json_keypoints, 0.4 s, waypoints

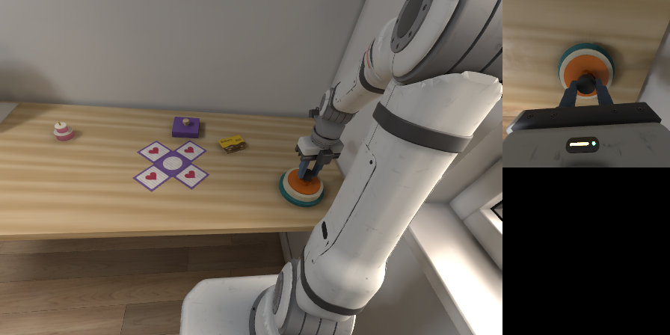R 416 -118 76, 0 0 -100, 14 -99 0, 35. Camera -52 179 579, 68 -18 -71, -12 -98 14
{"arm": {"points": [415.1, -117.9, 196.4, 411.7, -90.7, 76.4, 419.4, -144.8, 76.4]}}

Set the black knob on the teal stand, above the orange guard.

{"arm": {"points": [415.0, -117.7, 194.2, 422.3, -96.6, 74.3, 408.8, -138.8, 74.2]}}
